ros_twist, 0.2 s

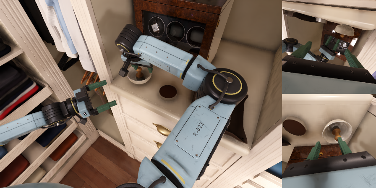R 524 -356 99, 35 -23 -91, 53 85 -1, 56. L 441 -195 82, 24 -97 0, 97 24 0, 110. Camera -2 -275 569, 64 -7 -77, -20 -98 -7

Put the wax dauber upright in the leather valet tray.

right_twist: {linear: {x: 0.089, y: 0.088, z: 0.009}, angular: {x: -0.07, y: -0.06, z: 0.09}}
right_gripper: {position: 0.056}
left_twist: {linear: {x: 0.000, y: 0.000, z: 0.000}, angular: {x: 0.00, y: 0.00, z: 0.00}}
left_gripper: {position: 0.110}
